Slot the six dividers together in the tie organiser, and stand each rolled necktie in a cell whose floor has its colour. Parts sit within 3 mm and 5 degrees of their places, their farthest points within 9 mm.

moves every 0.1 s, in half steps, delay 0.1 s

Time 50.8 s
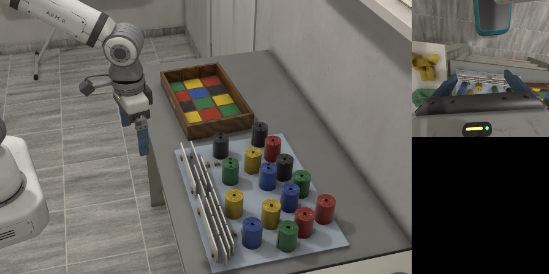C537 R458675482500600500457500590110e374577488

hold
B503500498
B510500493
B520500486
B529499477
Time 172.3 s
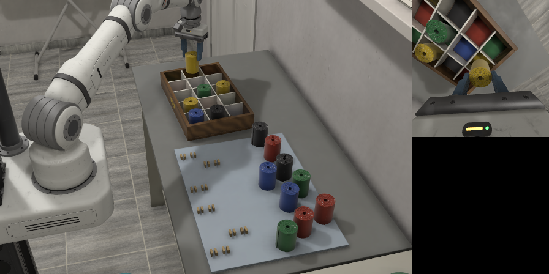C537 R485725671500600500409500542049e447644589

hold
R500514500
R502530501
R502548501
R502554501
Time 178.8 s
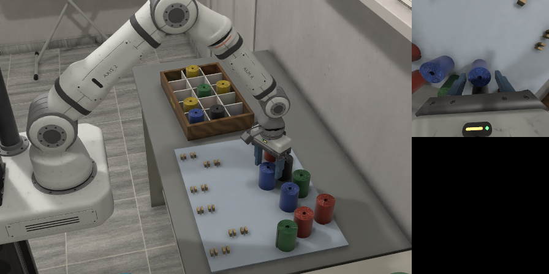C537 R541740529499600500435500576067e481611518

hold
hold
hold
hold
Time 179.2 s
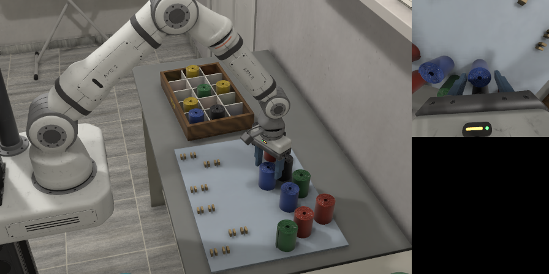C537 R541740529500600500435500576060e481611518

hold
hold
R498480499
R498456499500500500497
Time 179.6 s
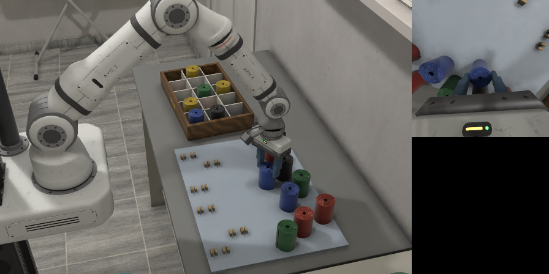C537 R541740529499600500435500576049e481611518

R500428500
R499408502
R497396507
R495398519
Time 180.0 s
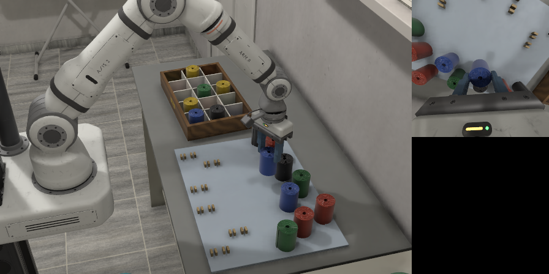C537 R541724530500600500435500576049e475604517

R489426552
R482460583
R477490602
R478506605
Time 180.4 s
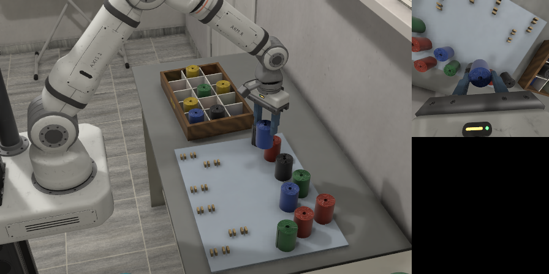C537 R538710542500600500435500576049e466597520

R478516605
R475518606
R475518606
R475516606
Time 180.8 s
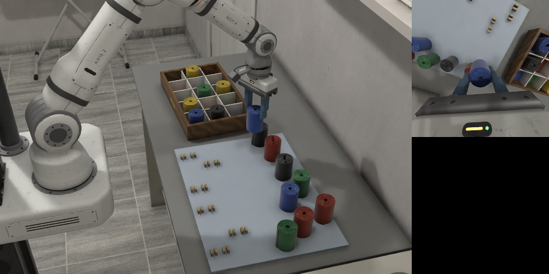C537 R533713565500600500435500576049e465600531

R476518604
R478518605
R477516607
R476518604
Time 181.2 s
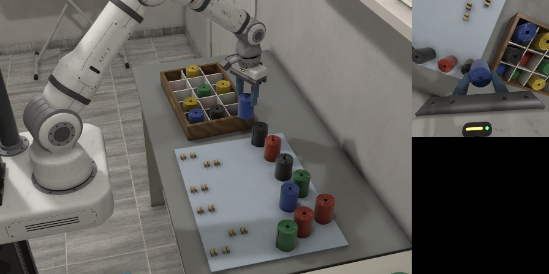C537 R528717588500600500435500576049e465605543

R477520596
R482522583
R488524555
R494524528
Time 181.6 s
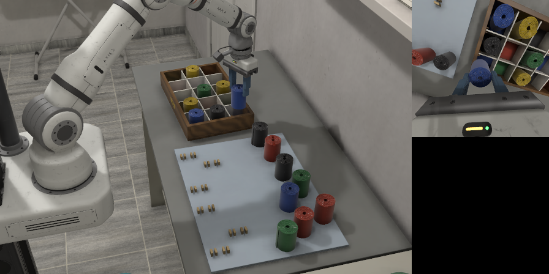C537 R524722607500600500435500576049e465613554

R499516508
R499510502
hold
hold
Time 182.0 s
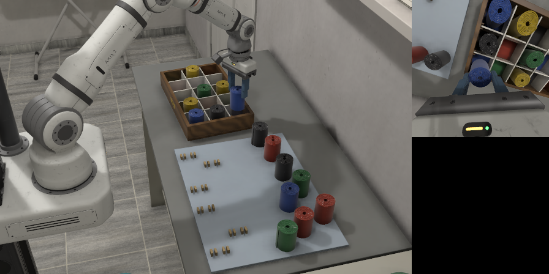C537 R524725609500600500435500576049e466616557

hold
R501514498
R500530500
R500548500
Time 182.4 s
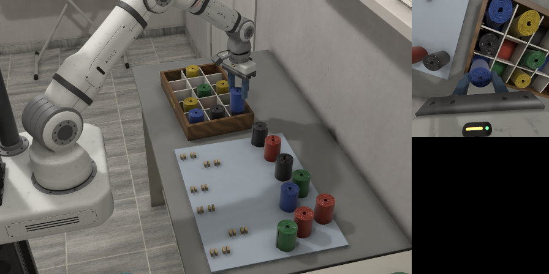C537 R524727609500600500435500576049e466616557

R500556500
R500548500
R500534500
R500522500
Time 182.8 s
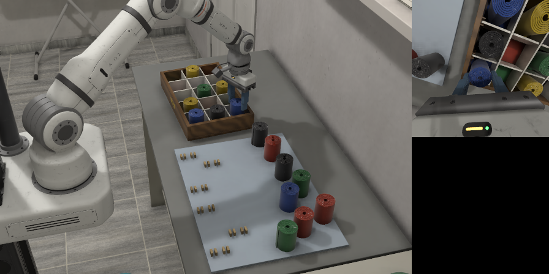C537 R524738609499600500435500576049e469621560

R498516499
R500508500
hold
hold
R500500500
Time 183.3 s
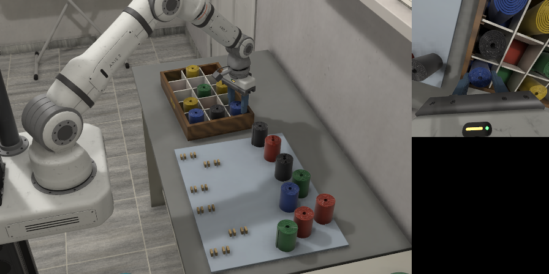C537 R524740609500600500435500576049e470623560

hold
hold
hold
R500500500500500500512
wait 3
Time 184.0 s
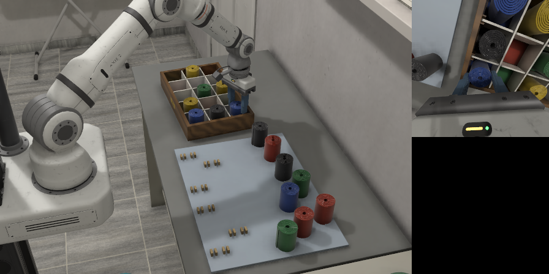C537 R524740609499600500435499576050e470623560

hold
hold
R500492500
R499476497
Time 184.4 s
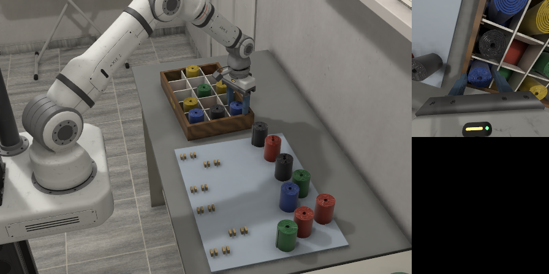C537 R524740609499600500435500576061e470623560

R500458487
R506442460
R513444432501498498506
R515462408
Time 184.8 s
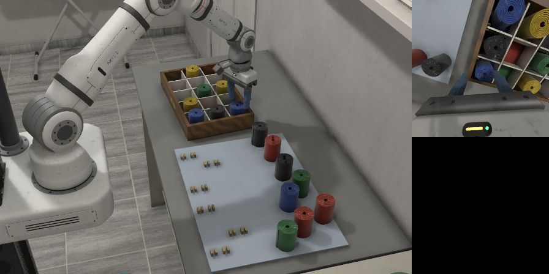C537 R524732605500600500435500576061e468617557

R518484396498498499500
R520496390497498501500
R520500388499496502500
R520500390
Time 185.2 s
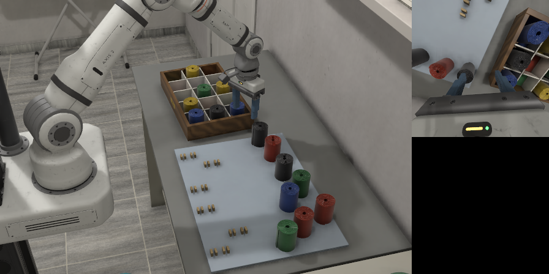C537 R529727581500600500433500574067e468609545

R520500390500498500500
R520500390498498499500
R520500390498496499500
R518500389
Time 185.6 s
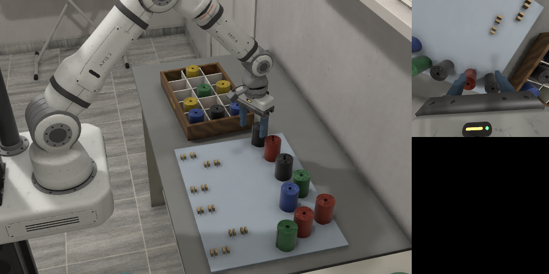C537 R533727558500600500431500573067e470605532

R518502389500498500500
R520500390500498500500
R520500390498496499500
R520500390
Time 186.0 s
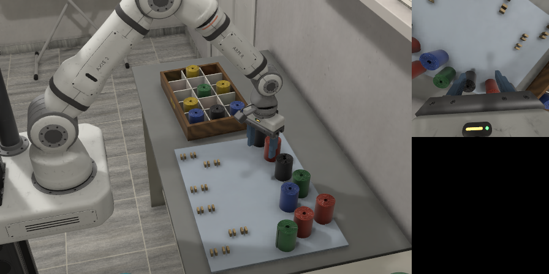C537 R537727534500600501430499571067e473603520

R520500390498498499500
R520500390500498500500
R520500390500498500500
R520500390498498499500
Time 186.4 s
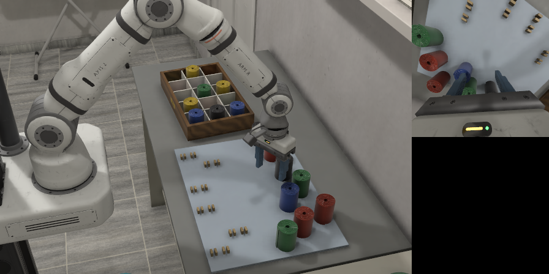C537 R541728511500600501429499570067e475603509

R520500390498496499500
R520502390
R519504392500498500500
R516506399
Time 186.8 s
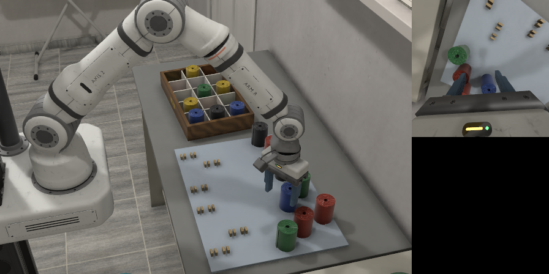C537 R545728487500600500427500568067e477605497

R514510418498498499500
R509518448
R505520476
R501514492
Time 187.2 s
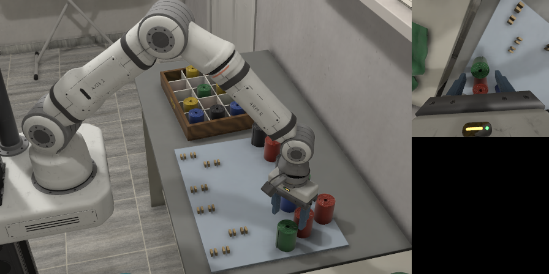C537 R548731472500600500426500567067e480609488

R501506498
R500502500
hold
hold
R497516503
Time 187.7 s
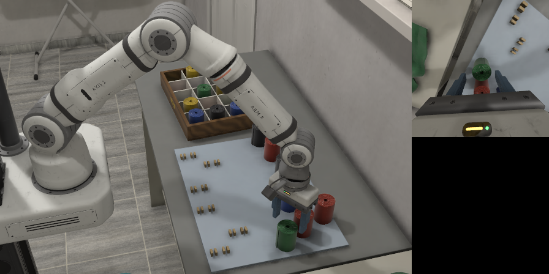C537 R548732472500600500426500568067e481611487

R498530506
R499532504
R500524500
R498516499
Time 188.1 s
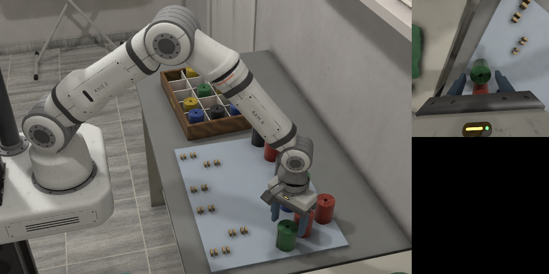C537 R548737472500600500426500568067e483613487

R500510500500500500480
hold
R500502500
hold
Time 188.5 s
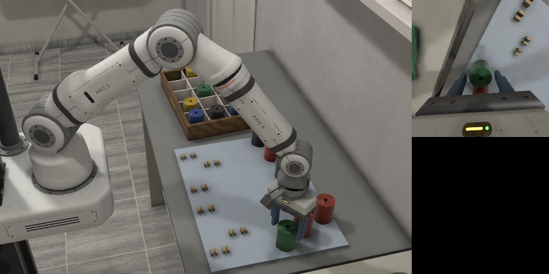C537 R548740472500600500426500568061e484614487

R500502500
hold
hold
R500502500500500500497
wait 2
R500480500
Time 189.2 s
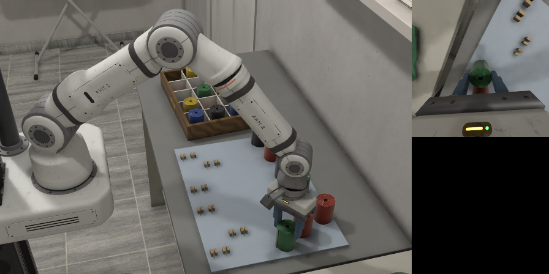C537 R548740472500600500426500568049e484615487

R500456500
R500424500
R497404501
R497394509
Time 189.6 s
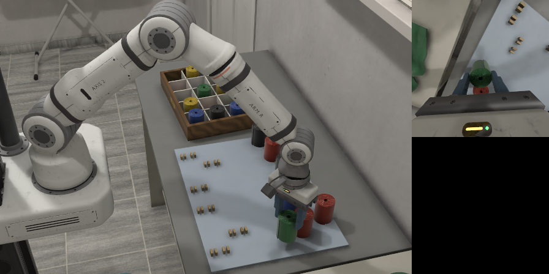C537 R548729472500600500426500568049e480610487

R495398524
R490422556
R482454587
R480482606
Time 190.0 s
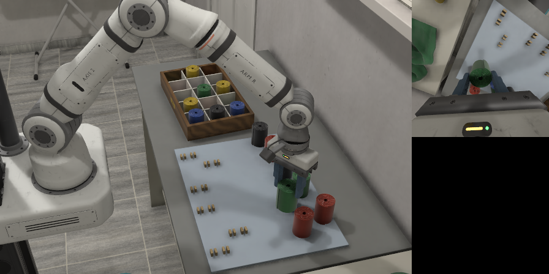C537 R546710481500600500426500568049e471600492

R478498609
R478506609
R478508611
R478508611
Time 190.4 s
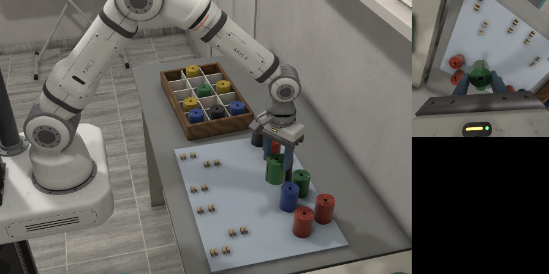C537 R542709504500600499426501568049e467596503

R478506609
R480506610
R478506609
R478508611
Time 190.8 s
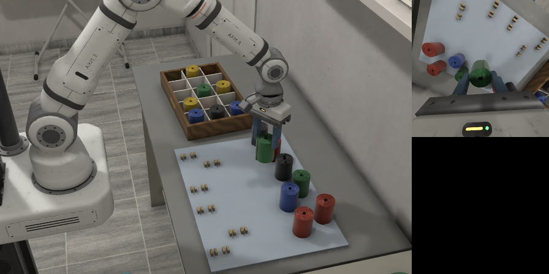C537 R537711528500600499426501568049e465595513

R478506609
R478506609
R478506609
R478508611
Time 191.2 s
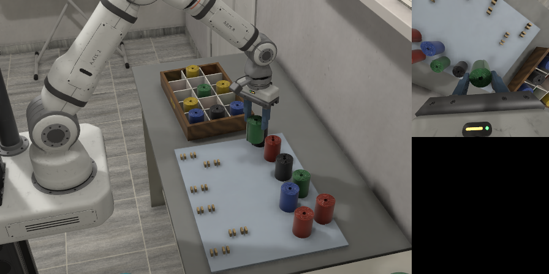C537 R532713551500600499426501568049e464596524

R478506611
R478506609
R478506609
R478506609
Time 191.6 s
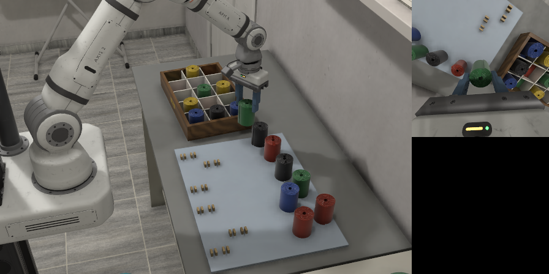C537 R528714575500600499426501568049e463600535

R478508609
R478508609
R478506611
R478506611
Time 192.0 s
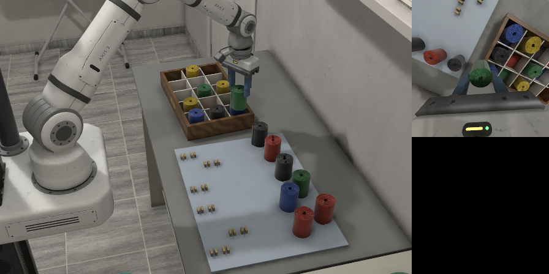C537 R523716598500600499426501568049e462606548

R479510607
R481518597
R483528585
R490532554
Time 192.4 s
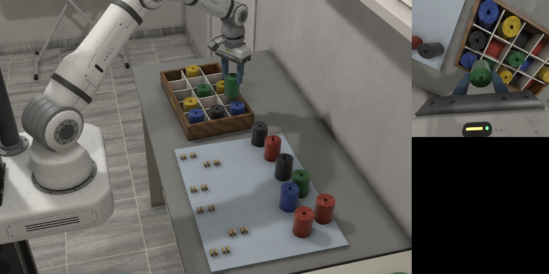C537 R519719620500600499426501568049e462615560

R495532524
R499522504
R500510500
R500504500
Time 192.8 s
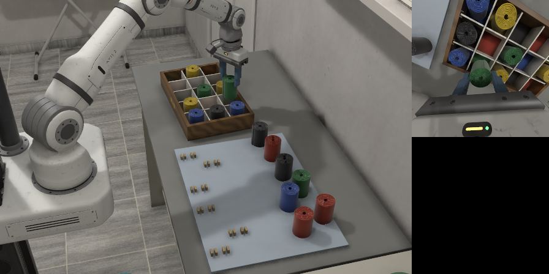C537 R518725625500600500426500568049e463621565

hold
hold
hold
R500512500
R502530501
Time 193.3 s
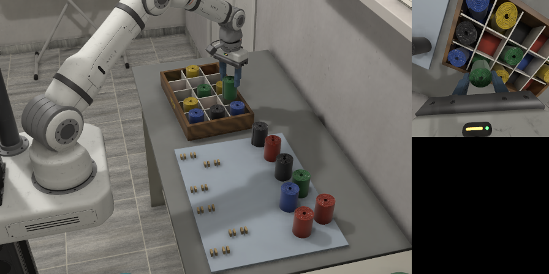C537 R518725625500600500426500568049e463621565

R502548501
R501554503
R498548499
R500534500
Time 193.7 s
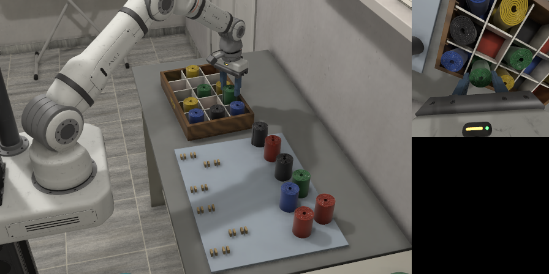C537 R518736626500600500426500568049e465626568

R498522499
R500514500
R500508500
R500504500
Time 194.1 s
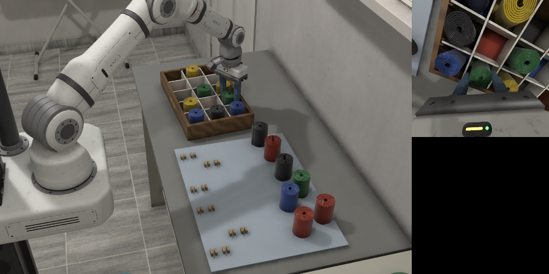C537 R518740626500600500426500568049e466629569

hold
hold
R500500500
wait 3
R500500500500500500512
hold
hold
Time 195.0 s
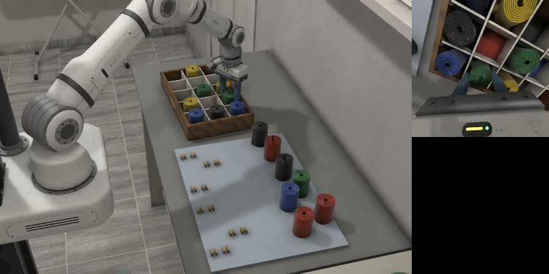C537 R518740626500600500426500568049e466629569

hold
hold
hold
R500492500
R500476500
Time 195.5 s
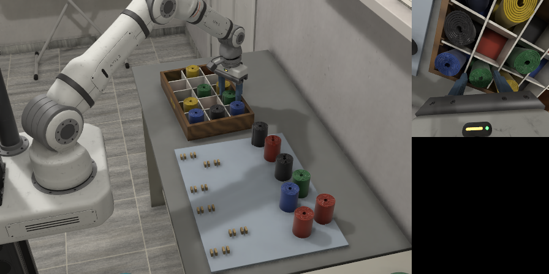C537 R518740626500600500426500568061e466629569

R501454492
R507430477500498500500
R514426452500496500506
R522448423500496500500
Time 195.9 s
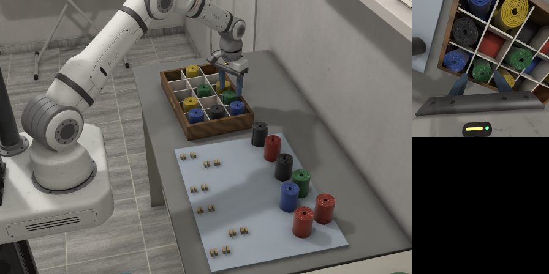C537 R519731624500600500426500567061e464623566

R530476402500494500500
R533494395500494500500
R532502392500494500500
R532504392500494500500
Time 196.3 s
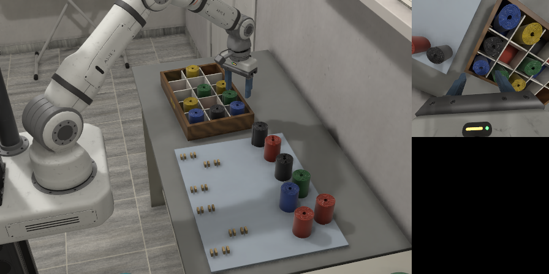C537 R525724605500600500423500564067e465613554

R534504393500494500500
R534504393497494501500
R534504393498494499500
R532504392500494500500
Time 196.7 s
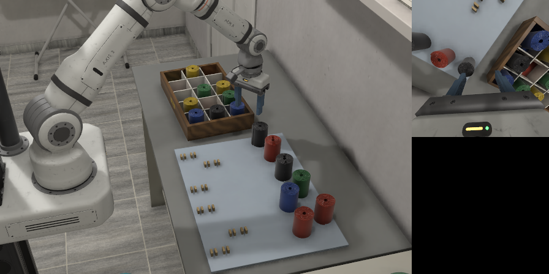C537 R532725582500600500420500561067e469609543

R532504392500494500500
R534504393498494499500
R534506393498494499500
R532504392498494499500
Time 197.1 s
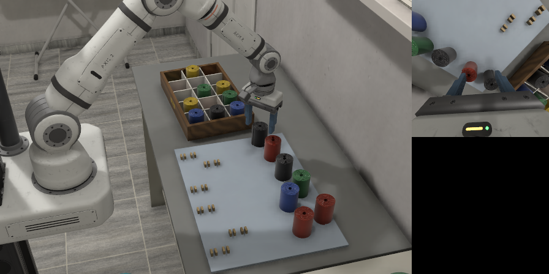C537 R538726562500600501418500557067e473607531

R532504392500494500500
R532504392500494500500
R534506393498494499500
R534504393498494499500
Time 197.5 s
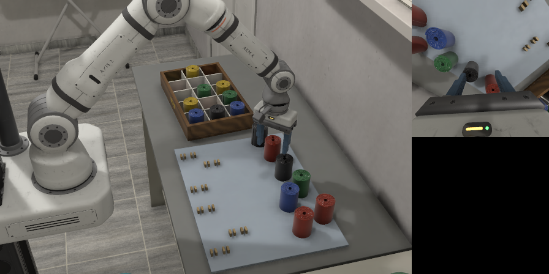C537 R545727536500600501415500553067e477607520

R530506396500494500500
R530508402500494500500
R524514419498494499500
R517520449
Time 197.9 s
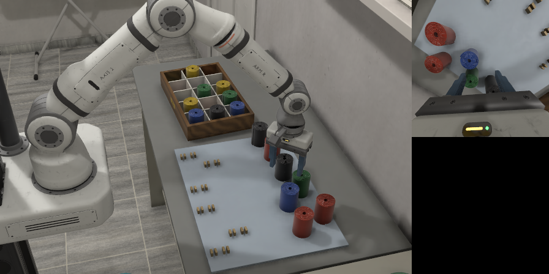C537 R552728514500600501413499549067e481609509

R507520475
R503516493
R500508500
hold
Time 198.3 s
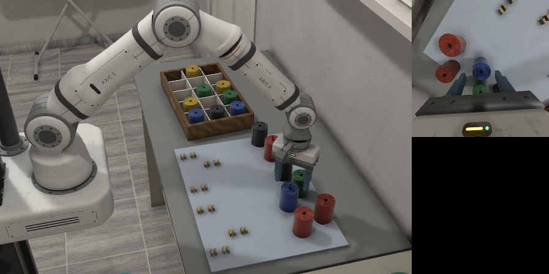C537 R554732507500600500412500548067e484612505

hold
hold
R497514501
R495528502
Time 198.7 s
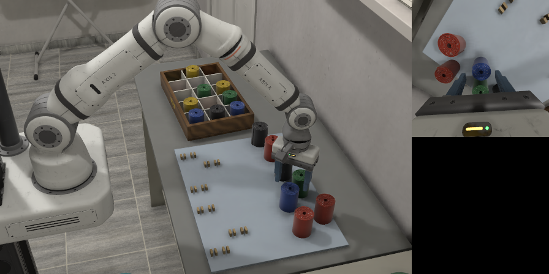C537 R554733507500600500412500548067e484613505

R497532503
R499526502
R498516499
R498508499500500500480
